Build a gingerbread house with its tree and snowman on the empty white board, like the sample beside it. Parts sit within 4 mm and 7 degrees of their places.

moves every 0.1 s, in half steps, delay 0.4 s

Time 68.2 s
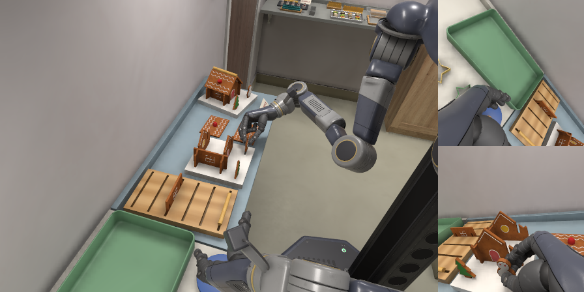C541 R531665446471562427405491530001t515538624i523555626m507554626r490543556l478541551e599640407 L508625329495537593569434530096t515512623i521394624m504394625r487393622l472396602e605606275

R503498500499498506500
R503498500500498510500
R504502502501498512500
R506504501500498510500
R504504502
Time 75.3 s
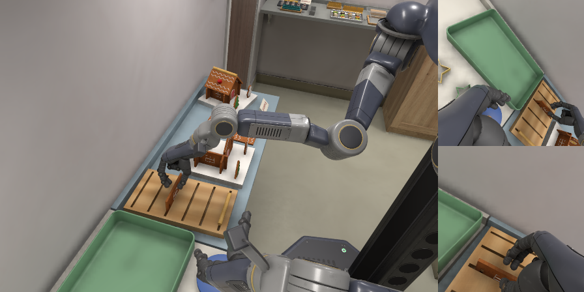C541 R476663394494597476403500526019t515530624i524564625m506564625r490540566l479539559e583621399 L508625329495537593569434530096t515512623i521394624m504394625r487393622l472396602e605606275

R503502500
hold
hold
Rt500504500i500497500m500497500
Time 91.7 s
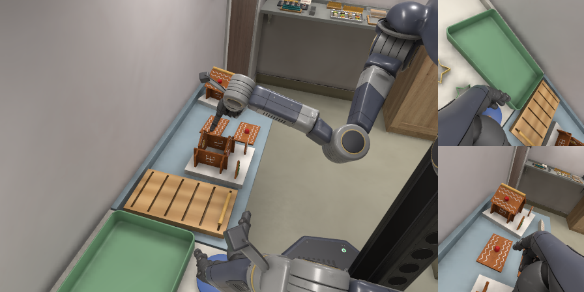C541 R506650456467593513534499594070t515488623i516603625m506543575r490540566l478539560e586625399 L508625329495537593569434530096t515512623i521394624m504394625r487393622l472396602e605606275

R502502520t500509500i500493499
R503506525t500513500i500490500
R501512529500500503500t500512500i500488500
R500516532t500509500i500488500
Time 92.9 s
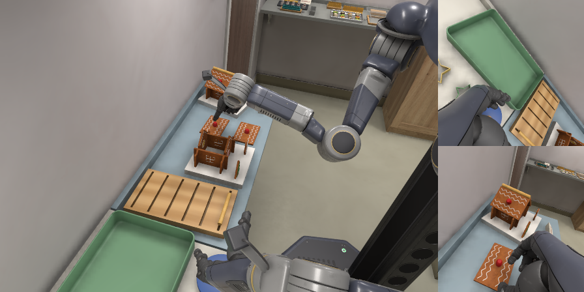C541 R506657471463592513534500594019t515523624i515570625m506543574r490540566l479539559e585630405 L508625329495537593569434530096t515512623i521394624m504394625r487393622l472396602e605606275

R502528530501502504500i499505501
R500526524
R500524517
R503524510
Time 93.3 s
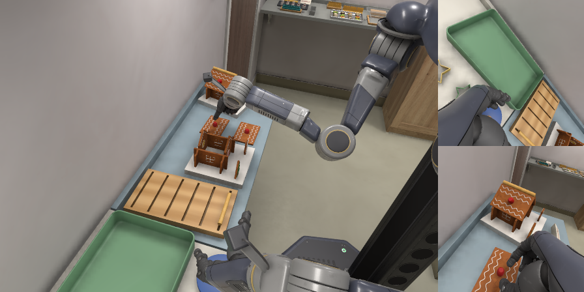C541 R505663479462592514534500594008t515530623i516563624m506543573r490540565l479539559e584632408 L508625329495537593569434530096t515512623i521394624m504394625r487393622l472396602e605606275

R503520505
R502514503
R502510503
R501506502
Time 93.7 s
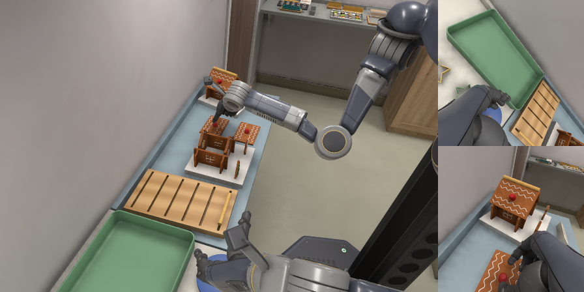C541 R505669483461591514534500594017t515524624i515569625m506543574r490540566l478539560e584634411 L508625329495537593569434530096t515512623i521394624m504394625r487393622l472396602e605606275

hold
hold
hold
R501508502
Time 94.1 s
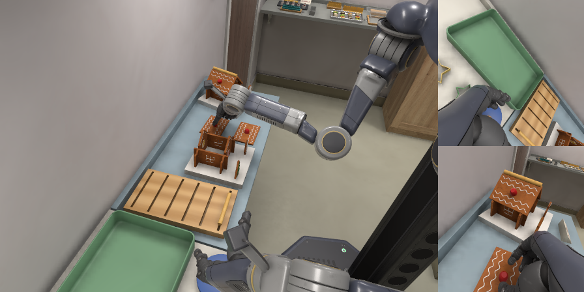C541 R505672484461591514534500594017t515524624i515569625m506543574r490540566l478539560e584636412 L508625329495537593569434530096t515512623i521394624m504394625r487393622l472396602e605606275

R500516503501498502500
R498518504
R497516502
R500510503
hold
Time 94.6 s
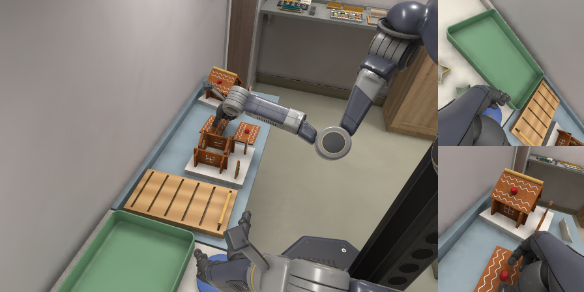C541 R505674484461591514534500594017t515524624i515569625m506543574r490540566l478539560e585636412 L508625329495537593569434530096t515512623i521394624m504394625r487393622l472396602e605606275

R502500503498500501500
hold
hold
R503500500t500504500i500496500
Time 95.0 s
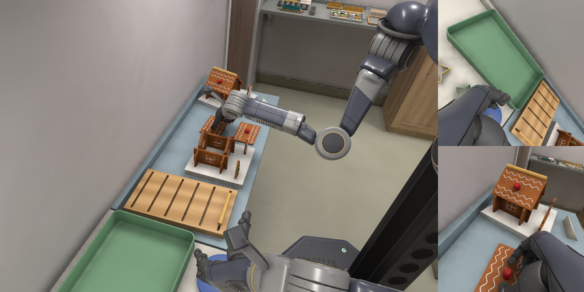C541 R504676484460590515533500594017t515524624i515569625m506543574r490540566l478539560e585637414 L508625329495537593569434530096t515512623i521394624m504394625r487393622l472396602e605606275

Rt500505500i500495500
Ri500495500
R501500502t500504500i500495500
Rt500503500i500495500
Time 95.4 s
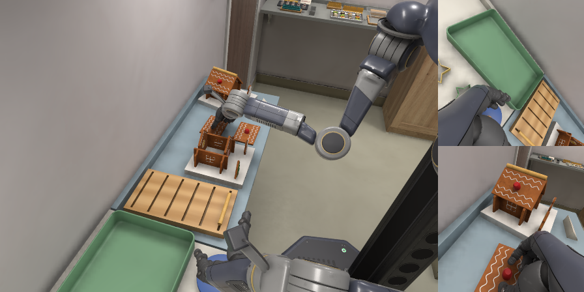C541 R504676484460590514534500594017t515524624i515569625m506543574r490540566l478539560e585637414 L508625329495537593569434530096t515512623i521394624m504394625r487393622l472396602e605606275

Rt500503500i501494500
Rt500503500i501494500
Rt500501500i500499499
Rt500503499i500495498r500500499l501500499
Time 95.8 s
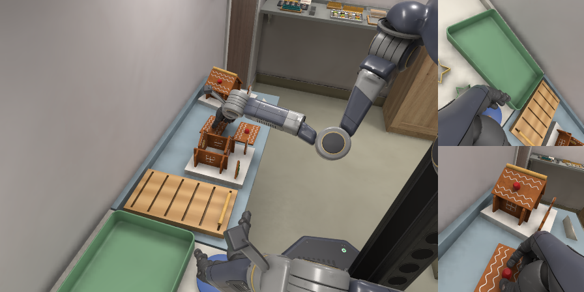C541 R504676484460590514534500594009t515530624i515563626m506543574r490540566l478539560e585637414 L508625329495537593569434530096t515512623i521394624m504394625r487393622l472396602e605606275

Rt501508498i501491497m500500497r500500497l501501498
R501498502t501511497i502488496l501500497
R501490502m500500497r500500497l501500497
R503478500t500508498i501492498m500500497r500500497
R503470500t500505499i500496499m500500497r500500497l500500498
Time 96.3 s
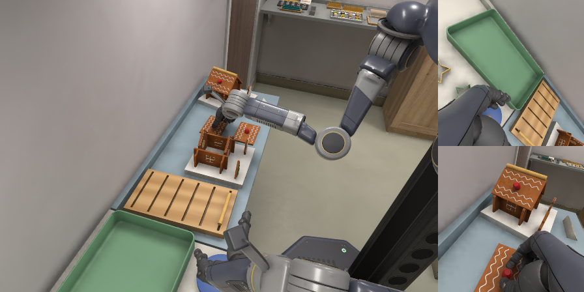C541 R504676484460590514534500594006t515531624i516560625m506543574r490540566l478539560e585637414 L508625329495537593569434530096t515512623i521394624m504394625r487393622l472396602e605606275

R501466502m500500497r500500497l500500498e489486488
R501464502502498499500i501495499m500500497r500501498l500501498e487484489
R503462500502496499500
R502456499502492496500
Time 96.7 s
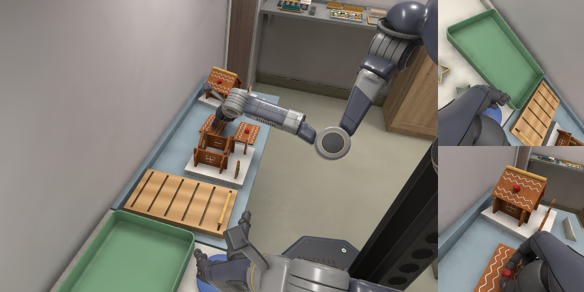C541 R504674484460590514533500594005t515531624i516559625m506544571r490540562l479539556e585637413 L508625329495537593568434530096t515512623i521394624m504394625r487393622l472396602e605606275

R501452494503488493500
R500452490504484492500
R500454486506482491500
R498456480505480489500t501506498i501494498r499501500
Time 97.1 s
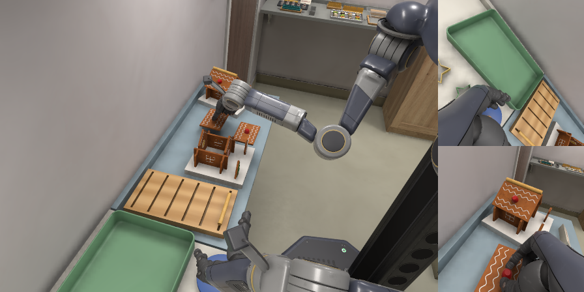C541 R504666484460591514532499595006t515531624i516559626m506544567r490541559l479540554e583634411 L508625329495537593569434530096t515512623i521394624m504394625r487393622l472396602e605606275

R497458472505478489500t501508498i501493497m500500499r499501499l500501499
R497462468506478488500t501509498i501492497m500501498r500501498e502486482
R497464465506476488500t501510497i501491497m500501498r500501498l500501498e503486480
R497466458506474488500t501511497i501490497m500501498r500501498e507488483
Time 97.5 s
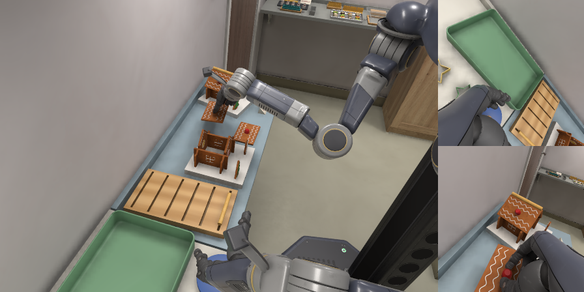C541 R504656481464593513521495598006t515531624i516559626m506544567r490541559l479540554e582632409 L508625329495537593569434530096t515512623i521394624m504394625r487393622l472396602e605606275

R496470453507472485500t501507498i501493498m500500498
R496474449508470484500t501504499i501495499m500499500
R495476447507468485500m500499501r500500501l500499501
R496480446507468485500m500500502r500500502
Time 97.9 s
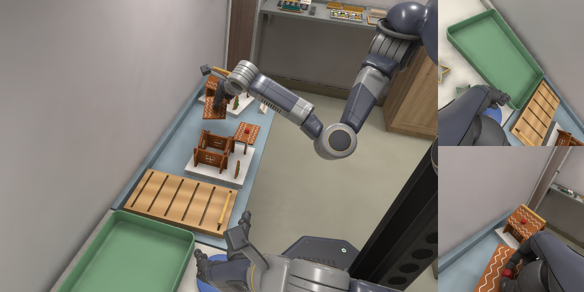C541 R503648474471595511503489599005t515532624i516559625m507545565r490542558l478541553e583629405 L508625329495537593568434530096t515512623i521394624m504394625r487393622l472396602e605607275

R495484445508470484500m500500502l501499502
R495488445508470484500
R495492445507470485500e510488483
R495494445507470485500
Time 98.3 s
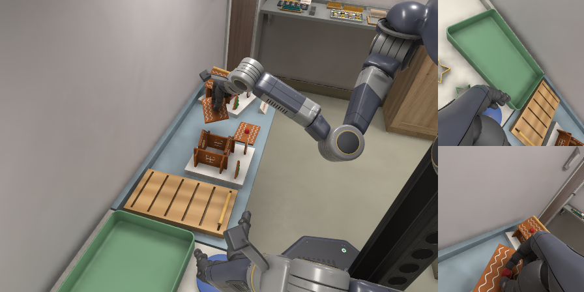C541 R502642463479597511479485596005t516531624i516560626m507544564r490542557l478541552e585627402 L508625329495537593569434530096t515512623i521394624m504394625r487393622l472396602e605606275

R497496443507468485500
R497500448508468484500
R497504448507470483500
R497506451506470484500
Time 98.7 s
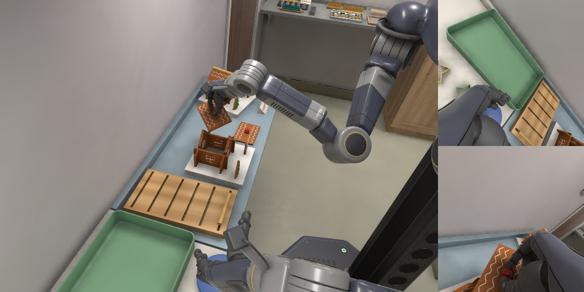C541 R501639450489598513455483588005t516531624i516560626m507544566r490542559l479540554e588626399 L508625329495537593569434530096t515512623i521394624m504394625r487393622l472396602e605606275

R496508453507468485500
R499510457507470485500e509494491
R499514461507472485500e507494493
R500516468506472488500e505498497
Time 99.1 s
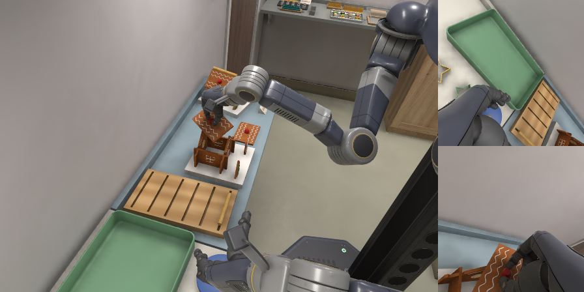C541 R500639438498598518433485573005t516531624i516560626m507544566r490542559l479540554e590625397 L508625329495537593569434530096t515512623i521394624m504394625r487393622l472396602e605606275

R501518474506474488500
R503520483506476488500
R503522490505478489500
R505524497503480490500
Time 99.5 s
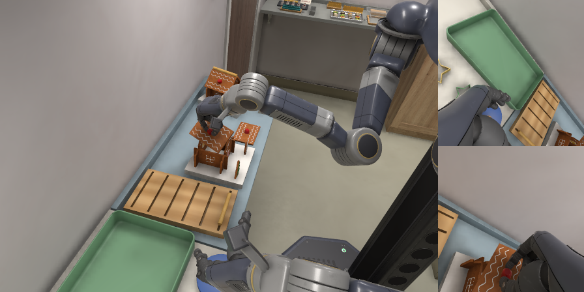C541 R499642428504597523417491555005t516531624i516560626m507544566r490542559l479540554e591624395 L508625329495537593569434530096t515512623i521394624m504394625r487393622l472396602e605606275

R505524504504484492500
R505520511504490495500
R505516514
R505508511500498500500
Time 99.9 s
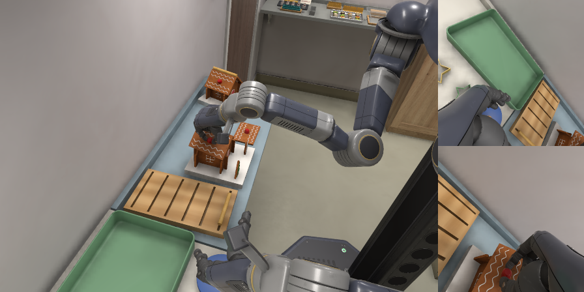C541 R499647423508595529407496538005t516531624i516560626m507544566r490542559l479540554e593625396 L508625329495537593569434530096t515512623i521394624m504394625r487393622l472396602e605606275

hold
hold
hold
R502498503502498499500
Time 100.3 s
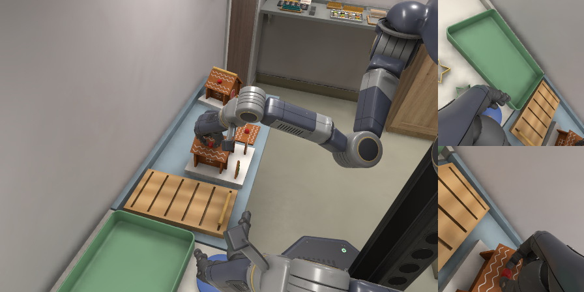C541 R500651425510594532405500530005t516531624i516560626m507544566r490542559l479540554e594628397 L508625329495537593569434530096t515512623i521394624m504394625r487393622l472396602e605606275

R501498504503494498500
R502496506503494498500
R502496506503494498500
hold
hold
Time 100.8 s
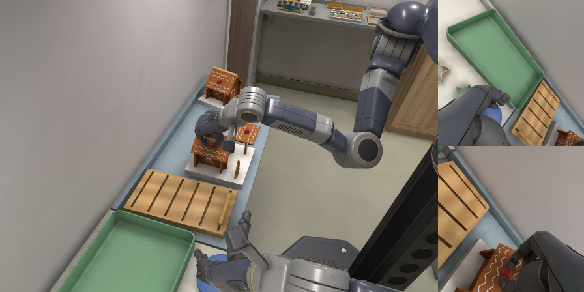C541 R500652425510594533404500528005t516531624i516560626m507544566r490542559l479540554e594628397 L508625329495537593569434530096t515512623i521394624m504394625r487393622l472396602e605606275

hold
R503502505501498502500
R503506508
R503508508
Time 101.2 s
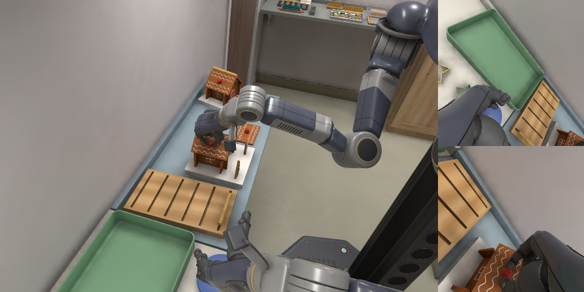C541 R500651426510593536403501525005t516531624i516560626m507544566r490542559l479540554e594628398 L508625329495537593569434530096t515512623i521394624m504394625r487393622l472396602e605606275

R502506506
R502504506t499505499m500500501r500499501
R502504503
hold
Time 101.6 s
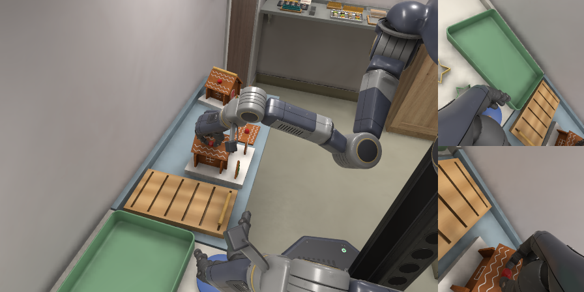C541 R500652427509593536403500524005t516531624i516560626m507544566r490542559l479540554e594629398 L508625329495537593569434530096t515512623i521394624m504394625r487393622l472396602e605606275

hold
hold
Rt500502499i500497499
Rt500499500i500499500
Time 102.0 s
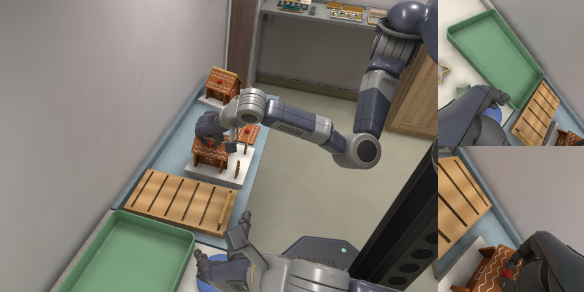C541 R500653427509593536403500524005t515532624i516560626m507544567r490542560l479540554e594630399 L508625329495537593569434530096t515512623i521394624m504394625r487393622l472396602e605606275

Rt500498500i500501500
Rt500497500i500503500
Rt500496500i500504499
R502500503t500493500i500507499m500500502r500500502l500500501
Rt499493501i499505500m500499503l500500502
Rt499493501m500498504
Rm500499504r500500502l500500502
hold
